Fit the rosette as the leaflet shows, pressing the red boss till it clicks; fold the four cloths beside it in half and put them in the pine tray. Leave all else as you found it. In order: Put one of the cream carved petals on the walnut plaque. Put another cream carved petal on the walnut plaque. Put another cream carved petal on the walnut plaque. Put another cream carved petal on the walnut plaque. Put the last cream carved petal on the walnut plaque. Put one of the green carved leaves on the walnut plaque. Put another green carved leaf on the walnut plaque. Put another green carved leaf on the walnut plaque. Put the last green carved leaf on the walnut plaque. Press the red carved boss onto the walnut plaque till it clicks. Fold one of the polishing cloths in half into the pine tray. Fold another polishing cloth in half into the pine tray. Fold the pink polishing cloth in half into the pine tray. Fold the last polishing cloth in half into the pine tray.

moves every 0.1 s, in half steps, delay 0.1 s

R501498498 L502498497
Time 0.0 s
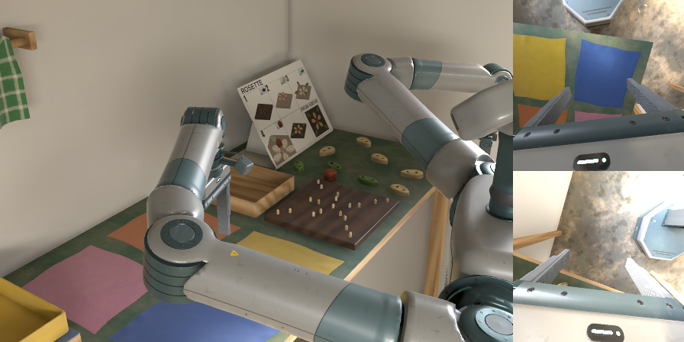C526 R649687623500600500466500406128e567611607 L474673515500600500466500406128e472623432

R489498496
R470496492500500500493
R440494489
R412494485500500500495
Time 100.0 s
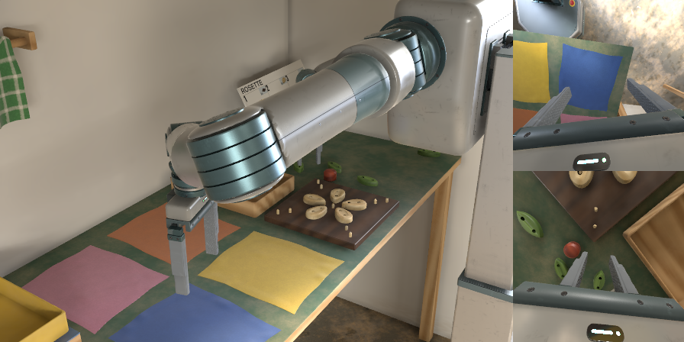C526 R540710698501600500401501490049e617609706 L469673496500600500467500406128e494578419

R475522605501508502500
R481534582
R489540557502504501500
R494546530
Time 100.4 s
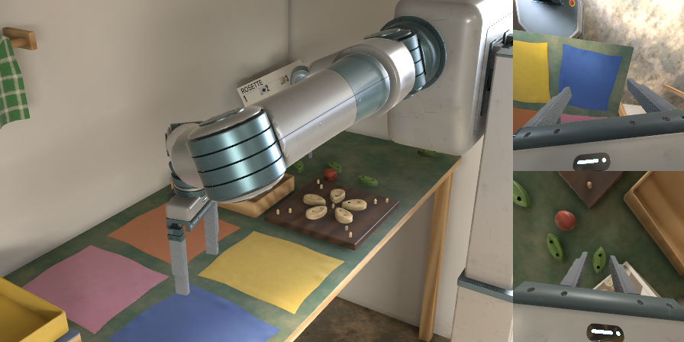C526 R534713719500600499400500495049e611611704 L469673496500600500467500406128e494578419

R499544512
R501542502
R502536501e482516489
R502524501
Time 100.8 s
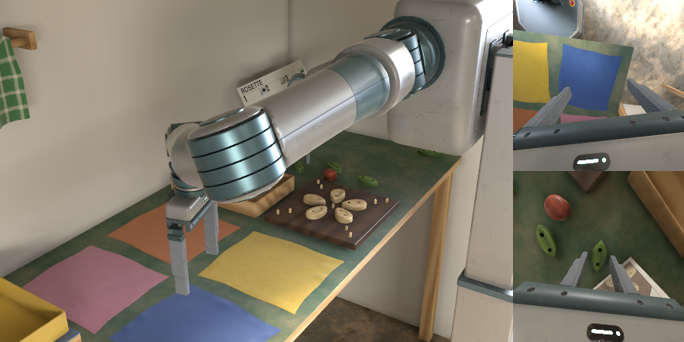C526 R533721723500600500400500496049e607616702 L469673496500600500467500406128e494577419

hold
hold
hold
R502498499500500500460
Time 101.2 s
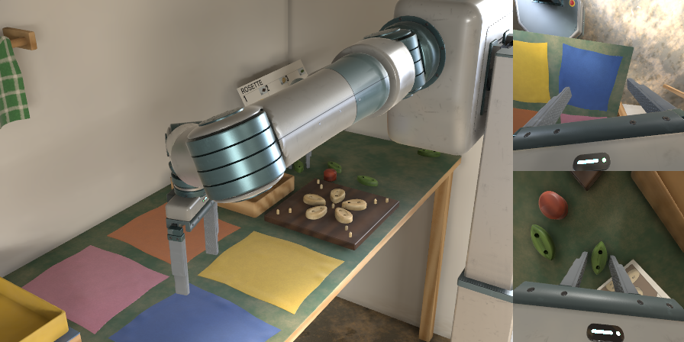C526 R533725723500600500400500496049e606617701 L469673496500600500467500406128e494577419

R502498499500500500460
R502498499500500500465
hold
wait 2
R502480499
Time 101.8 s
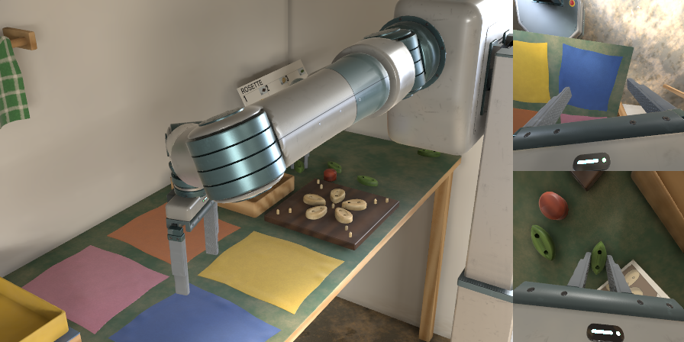C526 R533724723500600500400500496035e606616701 L469673496500600500467500406128e494577419

R506458493
R510434476
R519424451500498500500
R524426430500496500500
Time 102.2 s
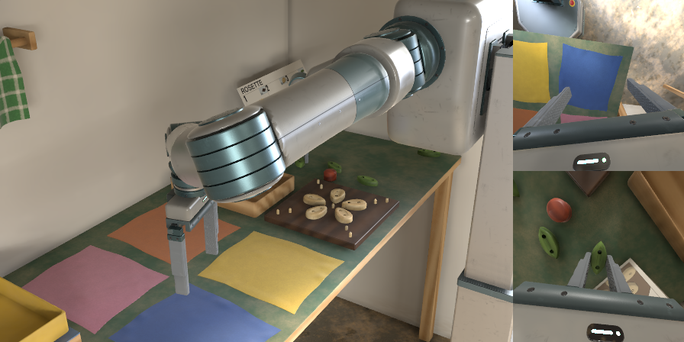C526 R534718721500600501400500496035e608614703 L469673496500600500467500406128e494577419

R528434416498494499500
R528454406498490499500e534476511
R529474396498488499500e525486507
R532492391498488499500
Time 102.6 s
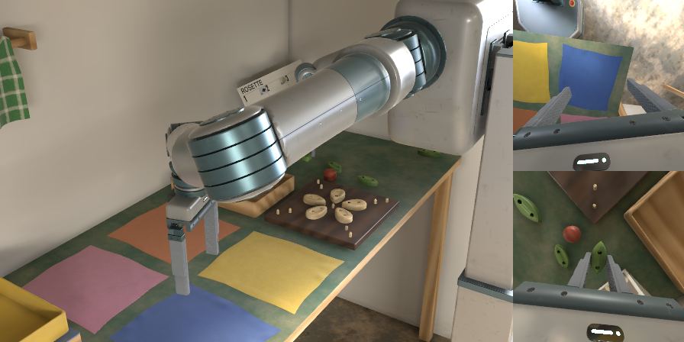C526 R539707707500600501400500492035e617608706 L469673496500600500467500406128e494577419

R533504389498490499500
R534516393498492499500
R532526399498492499500
R527532418
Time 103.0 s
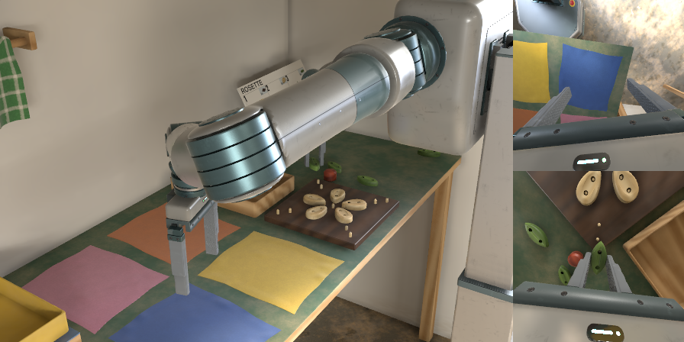C526 R544708688500600501401500486035e621608706 L469673496500600500467500406128e494577419

R520534439
R511524466
hold
R503502495
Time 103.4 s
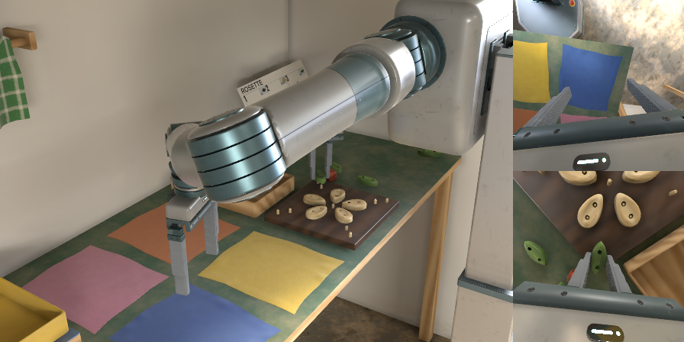C526 R547713679500600500401500484035e621613704 L469673496500600500467500406128e494577419

hold
hold
hold
R502500501
R502502501
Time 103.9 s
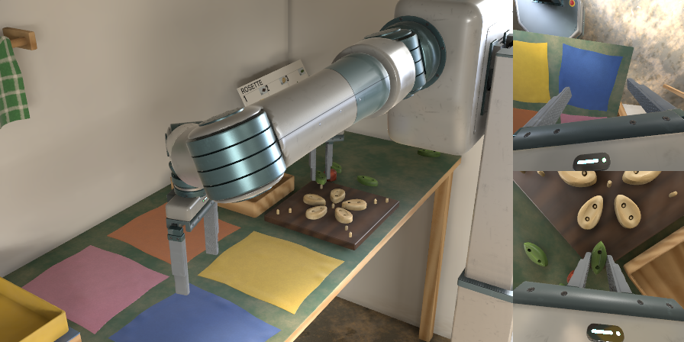C526 R547714678500600500401500484035e621613704 L469673496500600500467500406128e494577419

R500506500
R501508498
R502510499
R502510499502498501500
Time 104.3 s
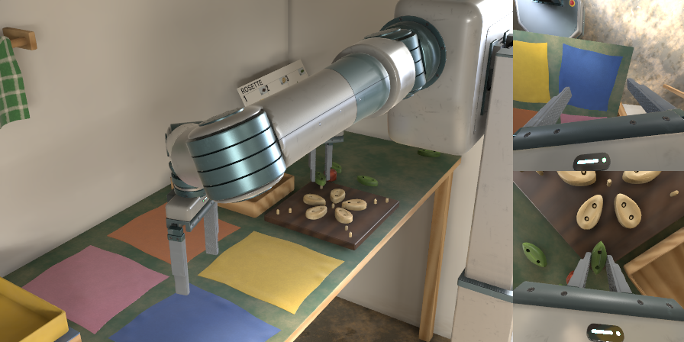C526 R547715678500600500401500484035e621614704 L469673496500600500467500406128e494577419

R502512501
R502514501
R502514501e490502499
R502514501
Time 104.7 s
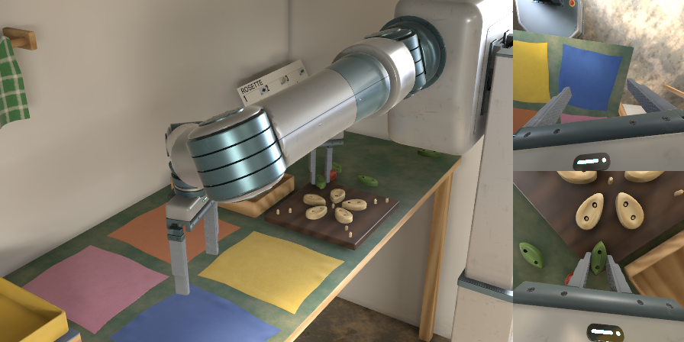C526 R547717678500600501401500484035e620615704 L469673496500600500467500406128e494577419

R502512501
R504510499
hold
hold
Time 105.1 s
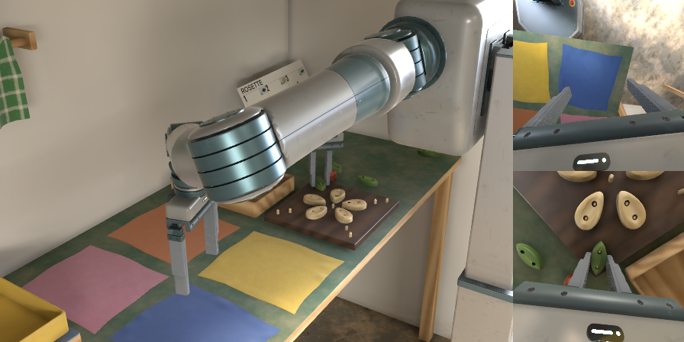C526 R547719678500600501401500484035e619615704 L469673496500600500467500406128e494578419

R502502499
R502498499500500500512
hold
hold
hold
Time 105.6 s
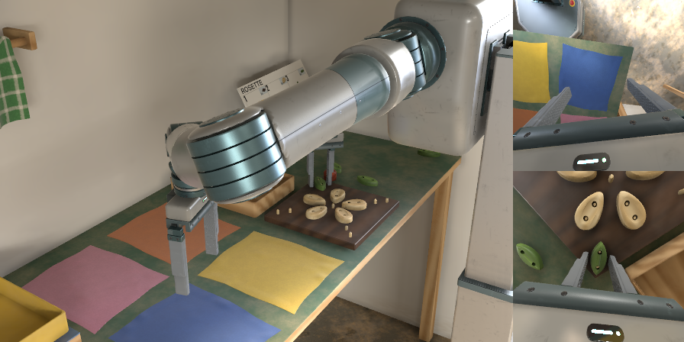C526 R547719678500600501401500484047e619615704 L469673496500600500467500406128e494578419

R504496501
R502488501
R502476501
R502454501
R502440501
